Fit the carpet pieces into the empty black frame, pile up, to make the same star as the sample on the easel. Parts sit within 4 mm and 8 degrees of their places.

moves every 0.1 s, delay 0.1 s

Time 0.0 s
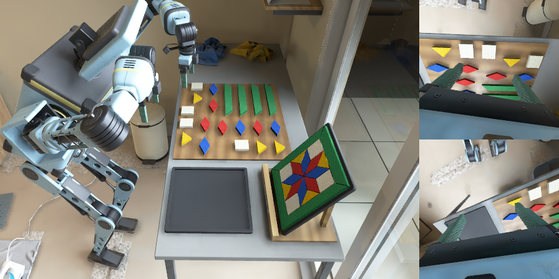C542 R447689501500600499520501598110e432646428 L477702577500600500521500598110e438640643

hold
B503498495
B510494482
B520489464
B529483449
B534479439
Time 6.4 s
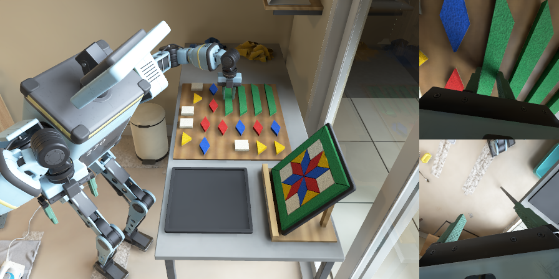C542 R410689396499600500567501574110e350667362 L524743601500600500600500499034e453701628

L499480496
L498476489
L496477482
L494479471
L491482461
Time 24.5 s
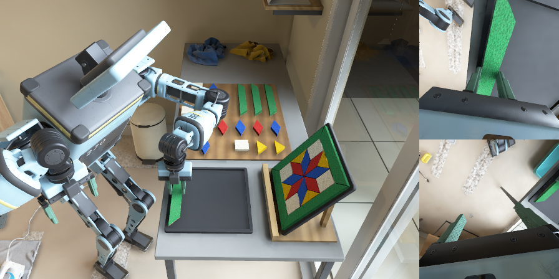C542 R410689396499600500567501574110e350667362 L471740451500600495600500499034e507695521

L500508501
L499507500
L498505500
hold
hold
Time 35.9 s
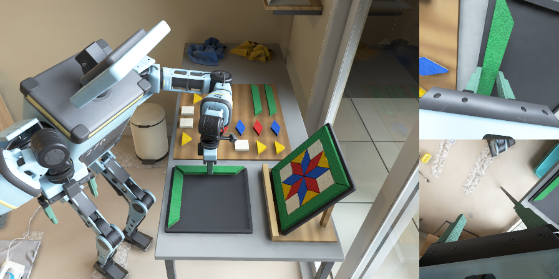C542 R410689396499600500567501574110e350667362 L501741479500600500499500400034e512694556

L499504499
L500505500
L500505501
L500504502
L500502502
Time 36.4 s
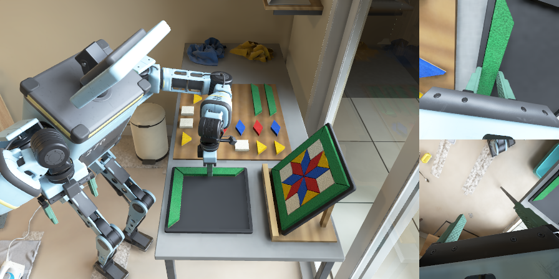C542 R410689396499600500567501574110e350667362 L501743479500600500499500400034e512696555

L500501501
hold
hold
L500501501500500500510
L500501501500500500508
L500500500
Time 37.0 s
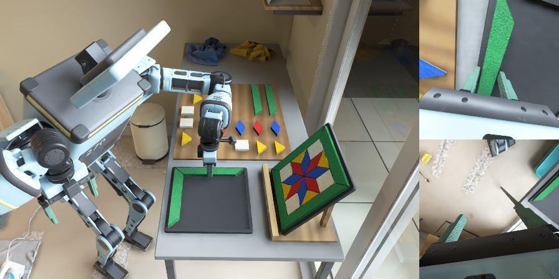C542 R410689396499600500567501574110e350667362 L501744480500600500499500400044e512696556

hold
hold
hold
L500490501500500500507
L501482502
L503481506500497500500
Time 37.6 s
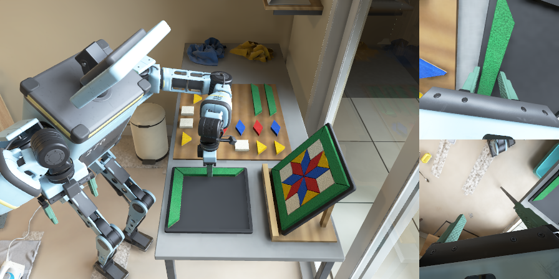C542 R410689396499600500567501574110e350667362 L501742480500600500499500400042e512695556

L506487513500492500500
L513493527500487500500e498491528
L520498540500484500500
L523499546500483501500
L523500548500483501500
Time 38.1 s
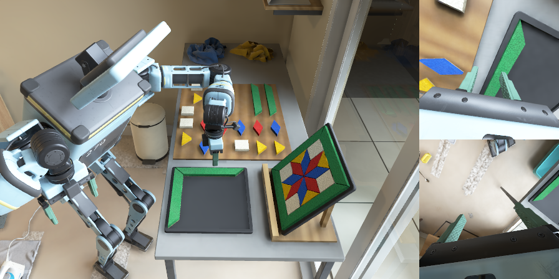C542 R410689396499600500567501574110e350667362 L506736491501600500516499401049e511691568

L523501548500483500500
L523500548501483500500
L523500549501483500500
L523500549500483500500
L524500548500483500500e478491534
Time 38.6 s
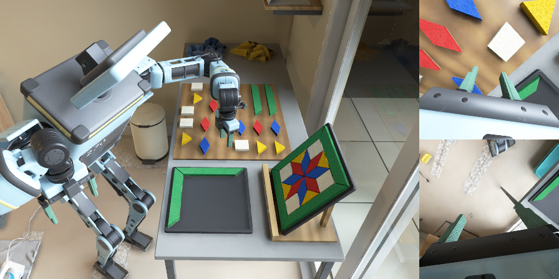C542 R410689396499600500567501574110e350667362 L519736517500600500546500411049e502690592

L524500548500482500500
L524500548500482500500
L523501548501483500500
L523500548501483500500
L523500549500483500500
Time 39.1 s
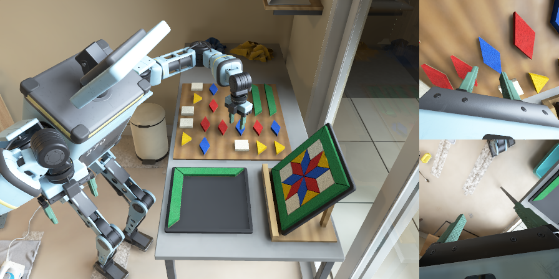C542 R410689396499600500567501574110e350667362 L531736543500600500572500431049e490686608

L523500549500483500500
L524500548501483500500
L524500548501483499500
L523500549500483499500
L523500549500483500500
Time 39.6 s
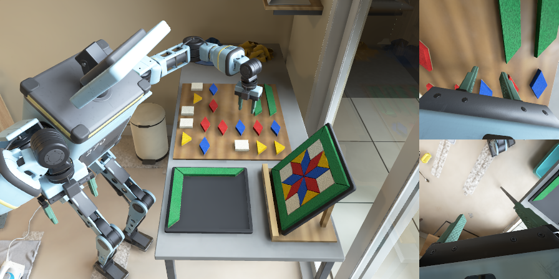C542 R410689396499600500567501574110e350667362 L544736569499600500591500458049e482684615

L523500548501482500500
L523502546501482500500
L521503544501483499500
L516505533501487499500
L510505520500491499500
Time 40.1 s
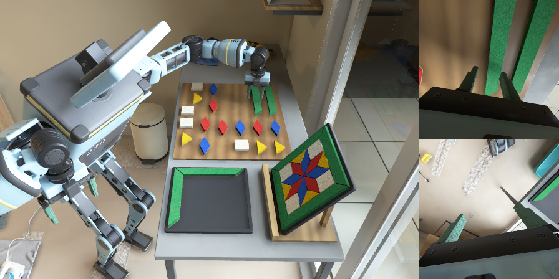C542 R410689396499600500567501574110e350667362 L556737594499600499599501489049e482685615

L505503508500495500500
L501501502
hold
hold
L499505500
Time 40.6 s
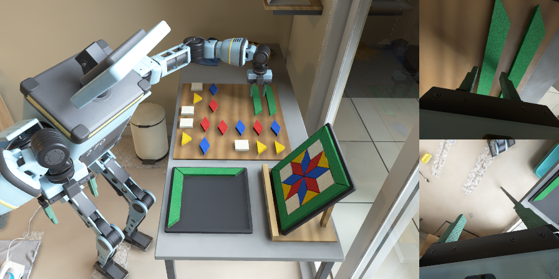C542 R410689396499600500567501574110e350667362 L559738599499600499600501498049e483685614

L499510501
L500511501
L500509500
hold
hold
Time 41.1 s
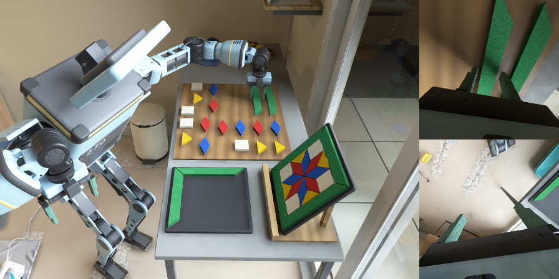C542 R410689396499600500567501574110e350667362 L559742600499600499600501498049e483686614

hold
L500500500500500500494
hold
L500500500500500500494
hold
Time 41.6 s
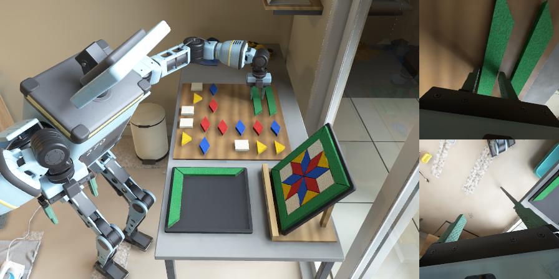C542 R410689396499600500567501574110e350667362 L559743600499600499600501498037e483686614

L500500500500500500494
hold
L500500500500500500494
hold
L500500500500500500494
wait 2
L500491499
L500483497
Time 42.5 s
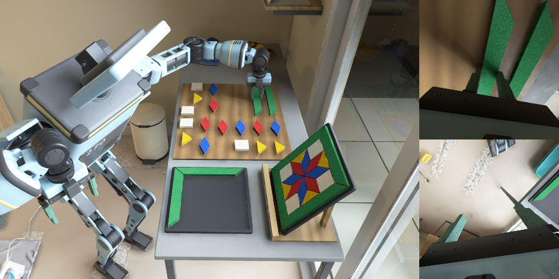C542 R410689396499600500567501574110e350667362 L559743600499600499600501498034e483686614

L498483493
L496488486
L491494473
L487498459
L484500451
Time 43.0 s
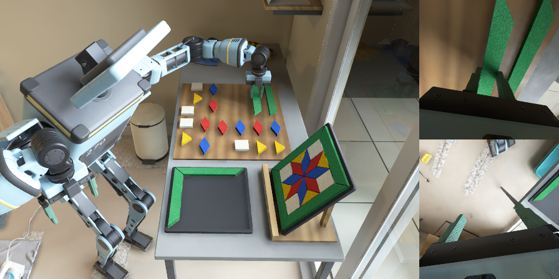C542 R410689396499600500567501574110e350667362 L556736591500600500600500498034e483685615

L483500449
L483500449
L483500450
L484500449499497500500
L484500449500493500500
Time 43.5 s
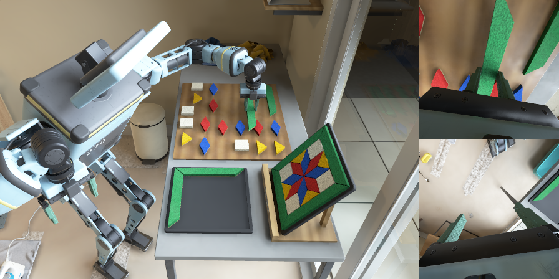C542 R410689396499600500567501574110e350667362 L547736564500600500600500499034e486686612

L483500449500489501500e518504481
L483500450500485501500
L484500450500484500500
L483501450500484500500
L483500450500484500500
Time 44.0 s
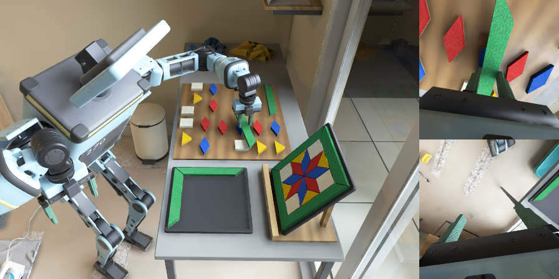C542 R410689396499600500567501574110e350667362 L538736537500600500597500522034e495690602

L484500450500484500500e520506468
L484500450500484500500e519503467
L483499449500484500500e518505463
L483499449500484500500
L483500450500483500500
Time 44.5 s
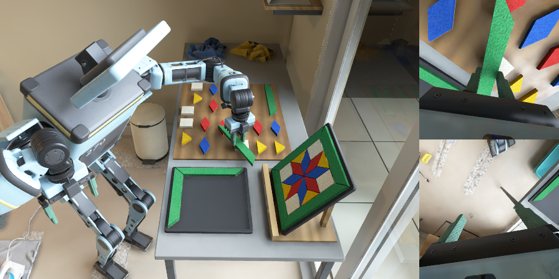C542 R410689396499600500567501574110e350667362 L529736509500600501587500550034e505693584

L483501450500483500500
L484500450499484500500
L483500450500484500500e508501454
L483500450500484500500
L483500450500484500500
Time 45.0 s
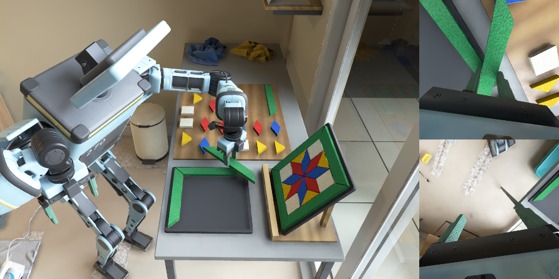C542 R410689396499600500567501574110e350667362 L519736482499600501567500574034e511696560

L484500450500484500500
L484500450500484499500
L483500450499484499500
L484500450499484499500e490496453
L484500450499484500500e487494452
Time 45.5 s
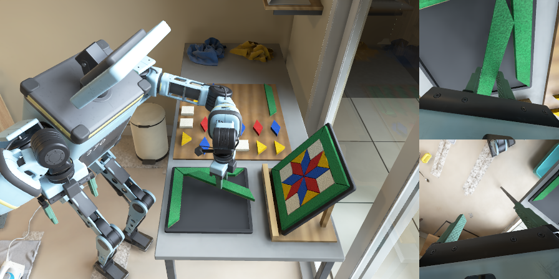C542 R410689396499600500567501574110e350667362 L510736455499600500542500591034e510697533

L484499450499484500500
L484501451500484500500
L484502452500484499500
L485504455499485499500
L489505466499488499500
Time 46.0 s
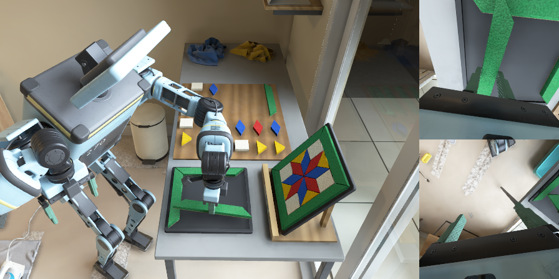C542 R410689396499600500567501574110e350667362 L501736429498600501513499599034e500694507

L494506479499491499500
L498505491499495500500
hold
L500500500500500500500
hold
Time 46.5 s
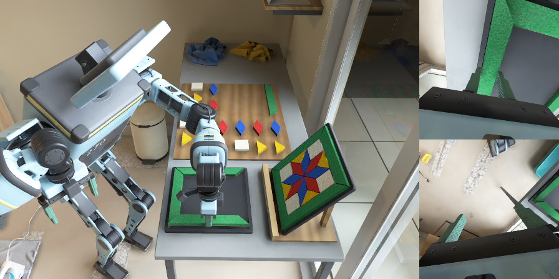C542 R410689396499600500567501574110e350667362 L499739421498600500502500600034e493694497

hold
L501502500
L501504501
L500509501
L500512501
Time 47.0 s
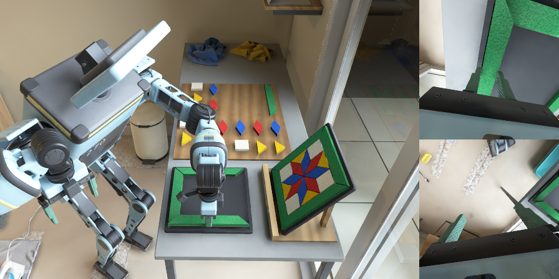C542 R410689396499600500567501574110e350667362 L499740421499600500502500600034e493695497

L500511499
L500506498
L500503498
hold
hold
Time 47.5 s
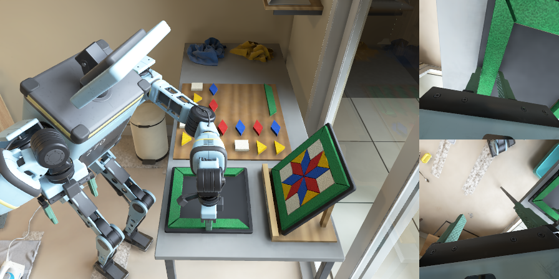C542 R410689396499600500567501574110e350667362 L499744421499600500502500600034e492697497

L500500500500500500510
L500500500500500500508
hold
hold
hold
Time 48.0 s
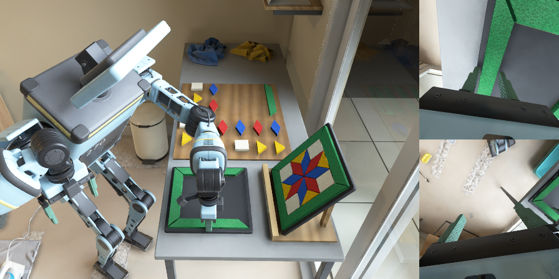C542 R410689396499600500567501574110e350667362 L499744421499600500502500600042e492697497

hold
L500490501500500500507e503491503
L501482502500499500500
L503481506500497500500
L505487512500495500500
L511493526500492500500
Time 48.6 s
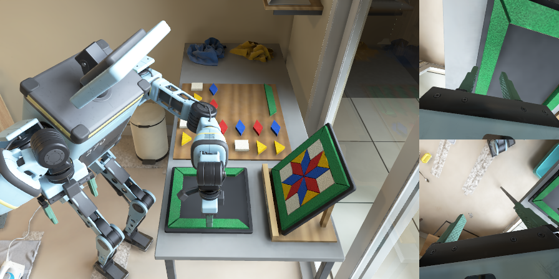C542 R410689396499600500567501574110e350667362 L499737422499600500499500600049e494693498

L516498538500490501500
L519501546500489501500
L520501547500488500500
L520501547500488500500e519504545
L520500547501489501500e516501546
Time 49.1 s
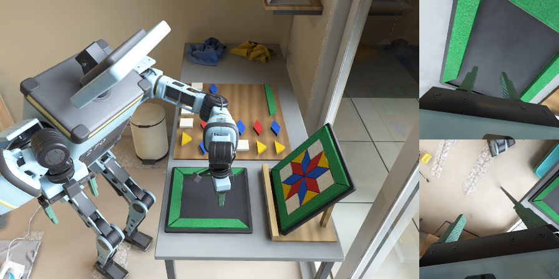C542 R410689396499600500567501574110e350667362 L509736444499600499479501598049e505697518

L520500547501489501500e514494547
L520500547500488501500e511494547
L520499547500488500500e507497546
L520500547500489500500e504500544
L520500547501489500500
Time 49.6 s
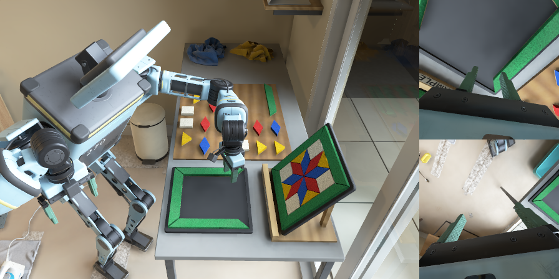C542 R410689396499600500567501574110e350667362 L520736470499600499459501591049e512696543

L520501547501488501500
L520500547500488501500
L521500548500489500500
L521500547500489500500
L520500547500488500500e491494538
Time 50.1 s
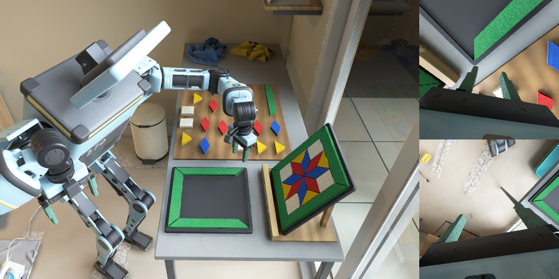C542 R410689396499600500567501574110e350667362 L531736495499600499440500580049e510696566

L520500547501488500500
L520500547501489500500
L521500547500489500500
L521500548500488500500
L520500548500488500500
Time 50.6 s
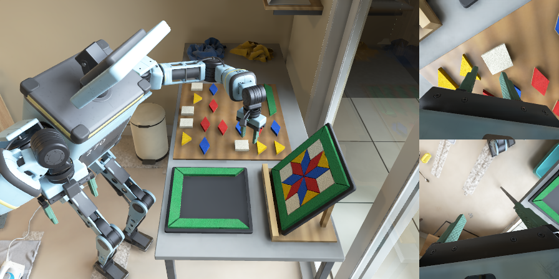C542 R410689396499600500567501574110e350667362 L542736521499600499424500565049e505694585

L520500547500489500500
L520500547500489500500
L521500547501488500500e489492518
L521500547501488500500
L520499548500489500500
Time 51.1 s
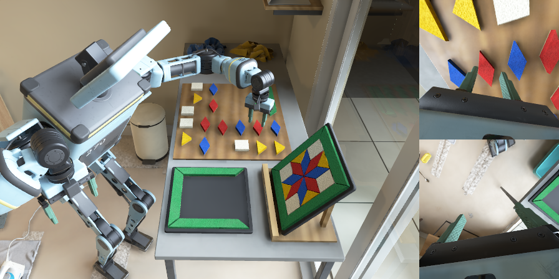C542 R410689396499600500567501574110e350667362 L553736546499600499412500547049e498691598

L520500548500489500500
L520500547501488499500
L520500547501488499500
L520500548501489500500
L520500548500489500500
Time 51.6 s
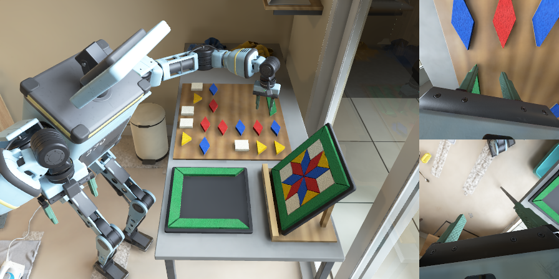C542 R410689396499600500567501574110e350667362 L564736572499600499404500527049e494689603

L520500547500488500500
L520501546501488499500
L519503542501489499500
L514504531501491500500
L508505519501494500500
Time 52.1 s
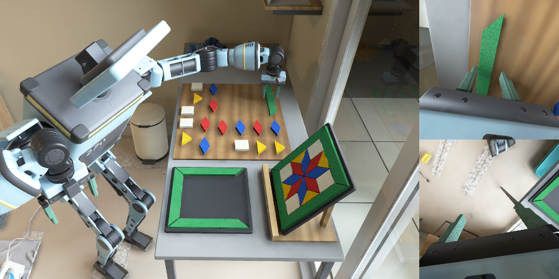C542 R410689396499600500567501574110e350667362 L574737596499600498400499506049e497689599

L504503509501497499500
hold
hold
hold
L501506500e500498500
L501511501
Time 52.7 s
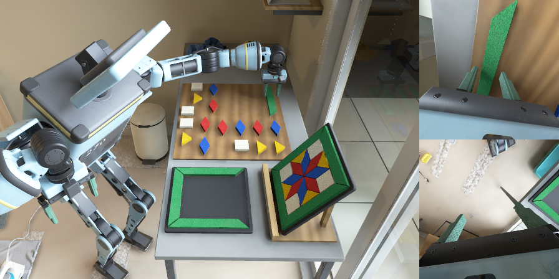C542 R410689396499600500567501574110e350667362 L576738599500600499400500502049e499689596

L500511501
L500509500
L500505499
hold
hold
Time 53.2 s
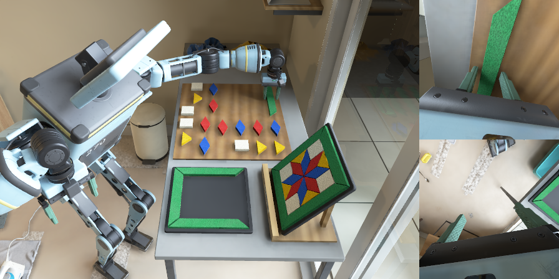C542 R410689396499600500567501574110e350667362 L576743599500600499400500502049e499690596

hold
L500500501500500500494
hold
L500500500500500500494
hold
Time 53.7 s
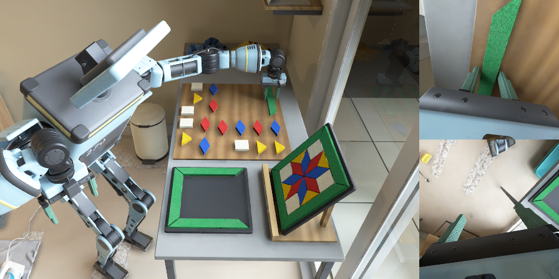C542 R410689396499600500567501574110e350667362 L576743599500600499400500502043e499690596

L500500499500500500494
L500500500
L500500500500500500494
hold
L500500500500500500494
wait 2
L499491499
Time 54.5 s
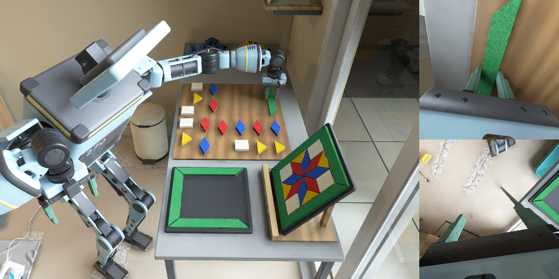C542 R410689396499600500567501574110e350667362 L576743599500600499400500502034e499690596

L499483497
L497483494500503500500
L494488488500508500500
L487494476500516501500
L480499464500523501500
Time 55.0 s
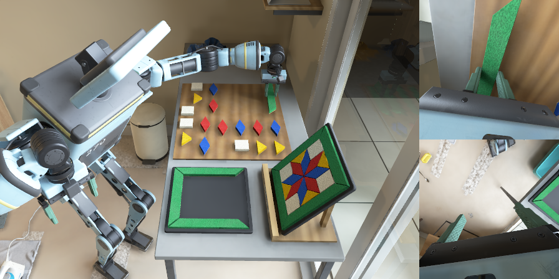C542 R410689396499600500567501574110e350667362 L575737596500600499400500508034e498688598

L474501458499529501500
L472500457499533501500
L470500458499535501500
L469501458499536501500
L469501459499535500500
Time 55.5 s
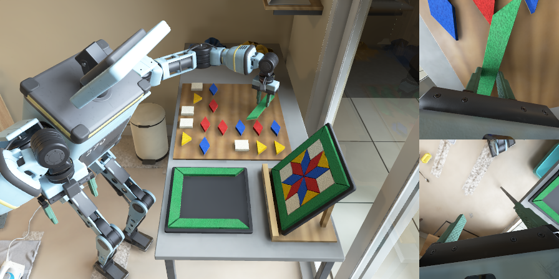C542 R410689396499600500567501574110e350667362 L561736575499600500418500558034e491689606

L469500459499535500500
L469500459499535501500e501496500
L468500459500535501500e503498497
L469500459499535500500
L469501459499535501500
